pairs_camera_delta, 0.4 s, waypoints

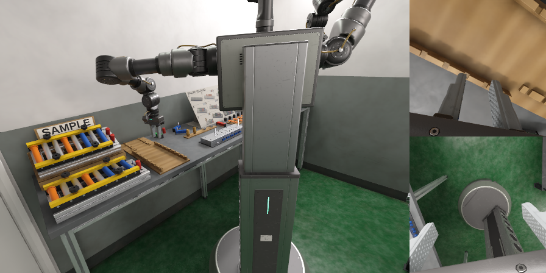R 540 -353 1039, 7 92 38, 72 21 -66, 110. L -279 -7 1188, 5 91 41, -87 -16 46, 31. Base. Camera 525, -7 -92 -38

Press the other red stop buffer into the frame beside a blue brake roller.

R: position x=+0 y=+0 z=+0 | L: position x=-8 y=-58 z=+143 rotation rx=+0.4 ry=-25.7 rz=-11.6 | base forward=+0 left=+0 turn_left=+0.0
